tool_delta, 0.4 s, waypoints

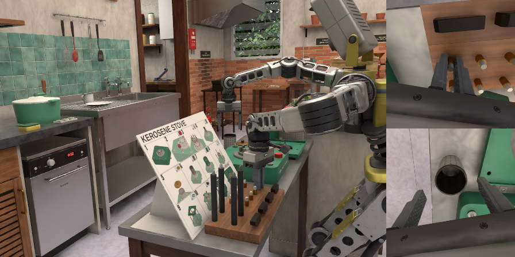R 160 312 1543, 1 100 0, 99 -1 -15, 83. L 199 407 1027, 0 100 0, -69 0 -72, 11. Base. Camera 1207, -1 20 98, 100 4 0

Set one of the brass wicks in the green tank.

R500500500501500500500 L500500486500500500490 B500500500
